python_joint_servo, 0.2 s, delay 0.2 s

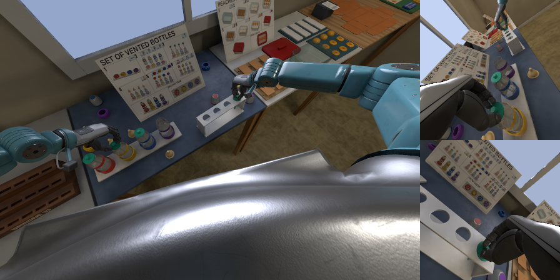R joints 63 53 -86 92 48 -38 37, 524 -260 113, 0 0 -100, 95 33 0, 7, tips 15 36 125, 21 57 126, 4 59 126. L joints 61 75 -89 114 66 -30 5, 399 292 138, 0 0 -100, -76 65 0, 22, tips 15 -28 124, 21 -64 125, 4 -65 125. Torso joints 410. Base. Camera 96 -15 644, 41 -10 -91, -25 -97 0
right.servo_j([1.101, 0.919, -1.499, 1.607, 0.839, -0.669, 0.640])
right.gripper.move(0.007)
right.move_thumb(0.015, 0.036, 0.125)
right.move_index(0.021, 0.057, 0.126)
right.move_middle(0.004, 0.059, 0.126)
left.servo_j([1.062, 1.312, -1.548, 1.994, 1.151, -0.516, 0.083])
left.gripper.move(0.022)
left.move_thumb(0.015, -0.028, 0.124)
left.move_index(0.021, -0.064, 0.125)
left.move_middle(0.004, -0.065, 0.125)
torso.move(0.410)
base.move(0.000, 0.000, 0.000)

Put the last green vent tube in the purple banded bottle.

right.servo_j([1.144, 0.948, -1.496, 1.659, 0.874, -0.713, 0.632])
right.gripper.move(0.000)
right.move_thumb(0.016, 0.047, 0.121)
right.move_index(0.020, 0.050, 0.123)
right.move_middle(0.004, 0.053, 0.124)
left.servo_j([1.095, 1.308, -1.530, 1.991, 1.203, -0.556, 0.055])
left.gripper.move(0.024)
left.move_thumb(0.015, -0.027, 0.124)
left.move_index(0.021, -0.066, 0.125)
left.move_middle(0.004, -0.066, 0.125)
